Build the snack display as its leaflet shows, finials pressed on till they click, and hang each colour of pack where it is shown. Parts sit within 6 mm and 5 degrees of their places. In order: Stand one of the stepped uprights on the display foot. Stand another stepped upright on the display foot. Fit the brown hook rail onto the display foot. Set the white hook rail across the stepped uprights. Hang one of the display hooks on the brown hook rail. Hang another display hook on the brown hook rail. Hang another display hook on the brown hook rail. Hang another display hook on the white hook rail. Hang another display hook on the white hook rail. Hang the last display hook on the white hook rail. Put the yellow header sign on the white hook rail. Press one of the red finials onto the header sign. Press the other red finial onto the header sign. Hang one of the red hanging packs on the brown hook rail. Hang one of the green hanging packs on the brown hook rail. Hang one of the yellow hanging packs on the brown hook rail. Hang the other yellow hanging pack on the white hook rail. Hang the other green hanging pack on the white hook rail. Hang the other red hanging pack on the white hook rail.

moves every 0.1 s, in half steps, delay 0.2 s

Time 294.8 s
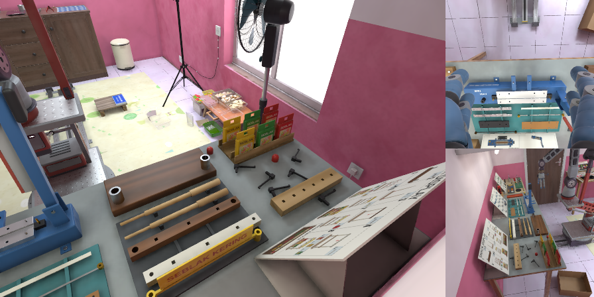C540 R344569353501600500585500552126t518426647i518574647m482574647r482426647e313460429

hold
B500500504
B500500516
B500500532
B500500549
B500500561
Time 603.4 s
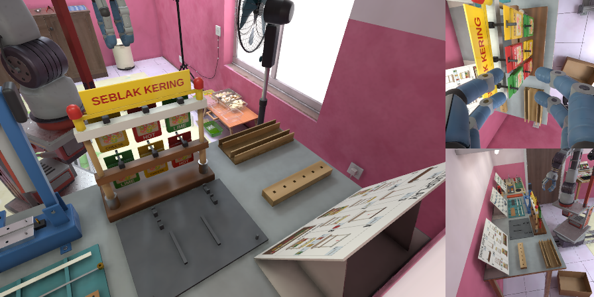C540 R439537396519593470453536580039t519472647i518528647m482528647r482472647e338462440

R500500500
hold
hold
hold
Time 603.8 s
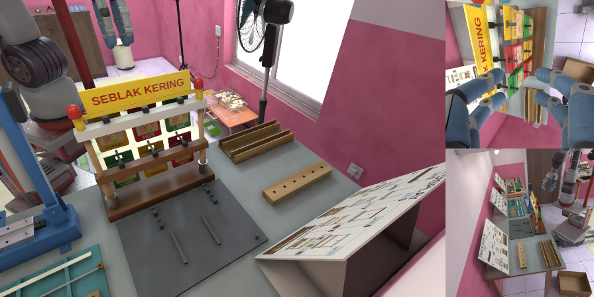C540 R440537395519593470453536581039t519472647i518528647m482528647r482472647e338462440

hold
hold
hold
hold
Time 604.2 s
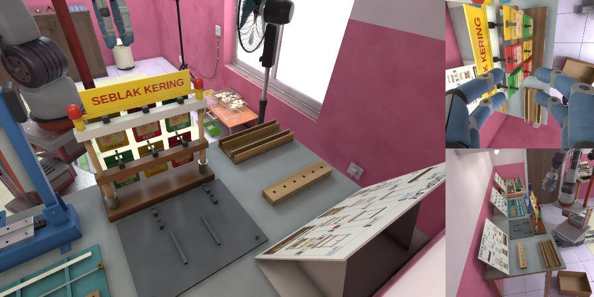C540 R439537396519593470453536581039t519472647i518528647m482528647r482472647e338462440

hold
hold
hold
hold
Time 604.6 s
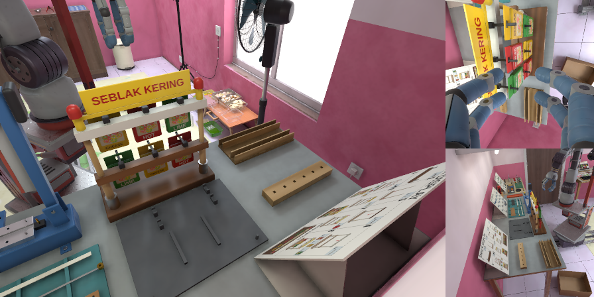C540 R439537395519593470453536581039t519472647i518528647m482528647r482472647e338462440

hold
hold
hold
hold
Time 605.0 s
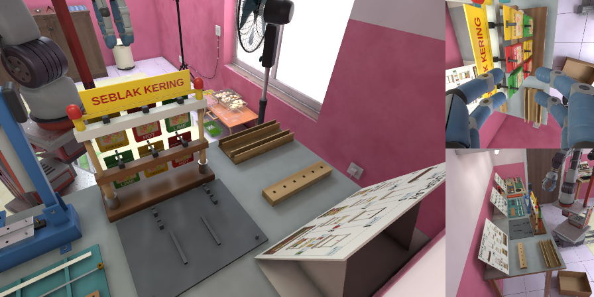C540 R439537395519593470453536581039t519472647i518528647m482528647r482472647e338462440

done
